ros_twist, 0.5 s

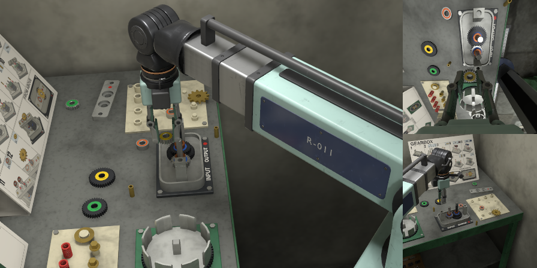R 610 -110 140, 0 1 -100, -79 -61 -1, 26. Base. Camera -43 654 934, 47 -63 -62, -83 -56 -5

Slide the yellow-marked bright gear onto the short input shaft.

twist: {linear: {x: -0.001, y: -0.037, z: -0.030}, angular: {x: 0.00, y: 0.00, z: 0.00}}
gripper: {position: 0.000}
cmd_vel: {linear: {x: 0.000, y: 0.000}, angular: {z: 0.000}}
